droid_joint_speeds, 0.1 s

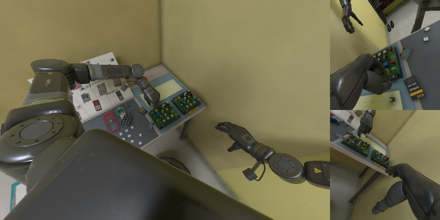R joints -66 131 17 134 -42 -33 127, 329 -147 905, 19 23 -95, 63 72 30, 96, tips 15 -12 123, 21 106 124, 4 106 125, -13 107 122, -28 104 102. L joints 69 63 -93 93 119 -63 -89, 371 273 856, -1 -1 -100, 26 97 -1, 13, tips 15 -27 124, 15 -67 126, 6 -43 72, -10 -40 65, -21 -40 59. Torso joints 346. Base. Head 26 57. Camera 58 31 1424, 48 23 -85, 44 -90 0

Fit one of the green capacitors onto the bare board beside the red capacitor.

[0.00, 0.00, 0.00, 0.00, 0.00, 0.00, 0.00, 0.00, 0.000, 0.000, 0.000, 0.000, 0.000, 0.000, 0.000, 0.000, 0.000, 0.000, 0.000, 0.000, 0.000, 0.000, 0.000, -0.05, 0.03, 0.04, -0.34, 0.07, 0.11, 0.15, 0.86, 0.000, 0.000, 0.000, 0.000, 0.000, 0.000, 0.008, 0.001, 0.011, 0.001, -0.001, 0.015, 0.000, 0.000, 0.000, 0.000, 0.000, 0.000, 0.00, 0.00, 0.00]
